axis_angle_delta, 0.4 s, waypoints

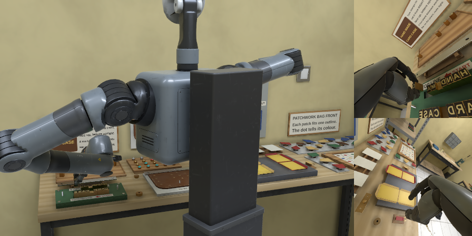R 318 -457 223, 1 0 -100, -65 -76 -1, 12, tips 16 26 123, 25 66 125, 6 44 75, -13 40 67. L 476 178 69, 28 26 -92, -96 4 -28, 5, tips 16 -31 123, 25 -60 125, 6 -45 64, -14 -43 56. Base. Camera -787 705 578, 77 -61 -21, -62 -78 0

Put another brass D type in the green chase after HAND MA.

right position: 0.1 0.0 0.0; gripper: 1.3; thumb: 0.0 0.0 0.0; index: 0.0 0.1 0.0; middle: 0.0 0.0 0.0; ring: 0.0 0.0 0.0
left position: -0.4 0.1 -1.3; rotation: 0.27 0.50 0.83 1.0; gripper: 0.0; thumb: 0.2 -1.0 -0.2; index: -0.1 1.0 -0.3; middle: 0.0 0.0 0.0; ring: 0.0 0.0 0.0
base: 0.0 0.0 0.0
